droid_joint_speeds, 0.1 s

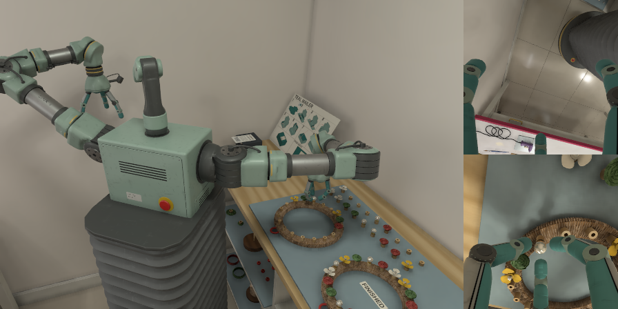R joints 94 73 -109 107 -120 90 -20, 420 -430 889, 0 0 -100, -89 -46 0, 28, tips 0 -22 146, 19 11 146, -19 11 146. L joints 16 123 8 122 -87 115 -97, 264 399 1198, 0 0 -100, 0 -100 0, 142, tips 0 82 147, 71 -41 147, -71 -41 147. Torso joints 371. Base. Camera -695 -488 1657, 83 30 -48, 34 -94 -1

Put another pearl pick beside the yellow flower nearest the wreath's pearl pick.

[0.11, 0.18, 0.00, -0.24, 0.04, 0.13, -0.48, 0.81, 0.000, 0.000, 0.000, 0.000, 0.000, 0.000, 0.000, 0.000, 0.000, 0.00, 0.00, 0.00, 0.00, 0.00, 0.00, 0.00, 0.00, 0.000, 0.000, 0.000, 0.000, 0.000, 0.000, 0.000, 0.000, 0.000, 0.000, 0.000, 0.000, 0.00]
